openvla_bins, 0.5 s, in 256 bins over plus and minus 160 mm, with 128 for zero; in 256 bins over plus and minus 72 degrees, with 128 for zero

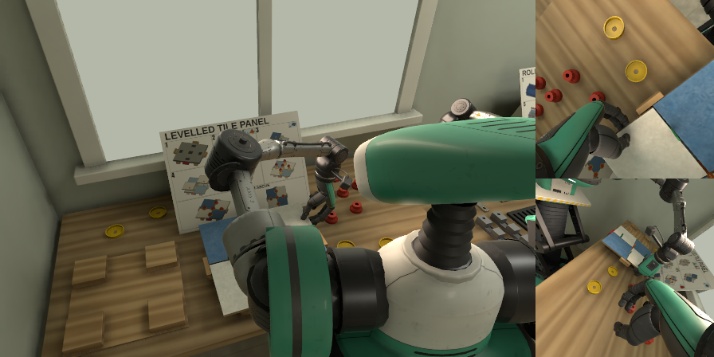R 415 11 1056, 0 80 60, -96 18 -23, 26, tips 15 26 124, 24 68 125, 6 68 125, -10 40 66, -22 39 60. L 106 112 1078, -70 67 27, -66 -45 -60, 7, tips 13 -45 121, 23 -67 125, 6 -67 126, -10 -43 56, -22 -42 51. Base. Camera 798, 0 -80 -60

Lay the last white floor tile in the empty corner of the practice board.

128 128 128 128 128 128 70 128 128 128 128 128 128 128 128 128 128 128 128 128 128 128 139 124 130 128 128 128 54 127 139 130 128 120 128 128 119 129 128 129 129 127 128 129 128 128 128
